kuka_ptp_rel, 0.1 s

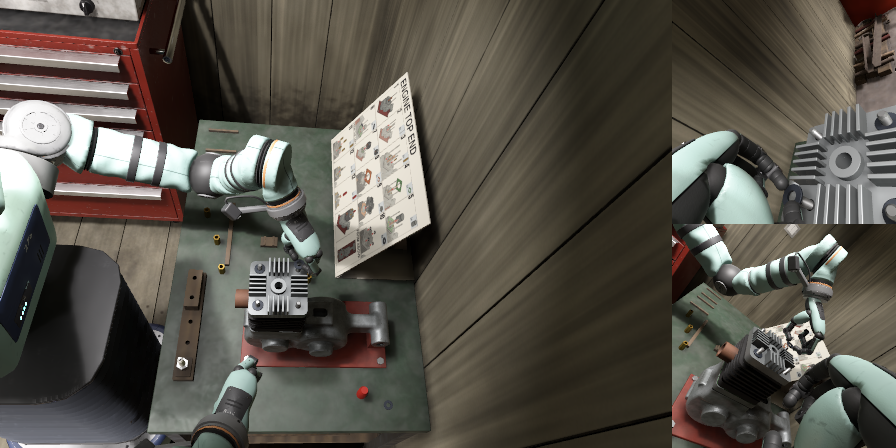R joints 94 91 -64 113 146 -60 -12, 475 -185 1081, 8 20 -98, 36 91 21, 15, tips 14 20 91, 14 58 92, 6 36 62. L joints 74 19 -11 97 97 -135 57, 556 36 1048, 3 -3 -100, -71 70 -4, 7, tips 14 -25 91, 15 -51 92, 6 -38 53. Torso joints 189. Base. Camera 512 -331 1797, 12 51 -85, 99 -2 13

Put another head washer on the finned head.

R: GRIP(15.1)
L: PTP_REL {A1 0.00, A2 0.20, A3 -0.05, A4 0.21, A5 0.32, A6 -0.12, A7 0.26}
L: GRIP(0.0)
